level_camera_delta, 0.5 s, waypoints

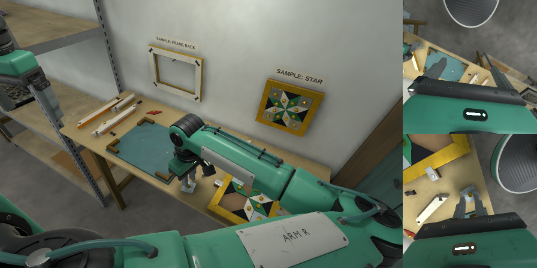R -21 542 367, 1 100 0, -66 0 -75, 22. L -354 266 350, 0 100 0, -98 0 20, 110. Camera 1325, 3 68 73, 100 -4 0

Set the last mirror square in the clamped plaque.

R499525499500499500500 L500500500500500500500
